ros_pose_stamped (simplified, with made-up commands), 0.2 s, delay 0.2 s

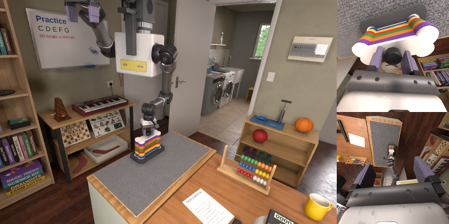R 569 99 817, 0 0 -100, 0 -100 0, 94. L 218 192 176, 0 0 -100, 74 -67 0, 47. Base. Camera 1116 670 763, -86 -33 -39, -38 92 6
right_pose: {position: {x: 0.5687, y: 0.0992, z: 0.8174}, orientation: {x: 1.000, y: 0.000, z: 0.000, w: 0.000}}
right_gripper: {position: 0.0940}
left_pose: {position: {x: 0.2183, y: 0.1925, z: 0.1764}, orientation: {x: 0.915, y: 0.404, z: 0.001, w: 0.001}}
left_gripper: {position: 0.0471}
base: {forward: 0.0000, left: 0.0000, turn_left: 0.000}

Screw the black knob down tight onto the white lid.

right_pose: {position: {x: 0.5688, y: 0.0998, z: 0.8176}, orientation: {x: 1.000, y: 0.000, z: 0.000, w: 0.000}}
left_pose: {position: {x: 0.2187, y: 0.1937, z: 0.1765}, orientation: {x: 0.786, y: 0.618, z: 0.001, w: 0.001}}
base: {forward: 0.0000, left: -0.0001, turn_left: 0.000}
